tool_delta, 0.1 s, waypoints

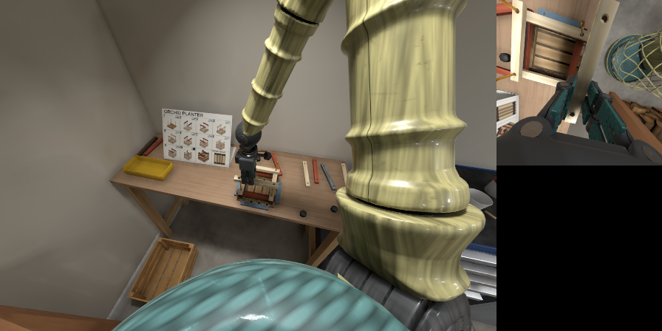R 2 579 484, 0 100 1, -23 1 -97, 21. Base. Head -27 46. Camera 782, 0 72 69, 100 0 0

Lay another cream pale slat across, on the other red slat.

R501500505499500499479 B500500500
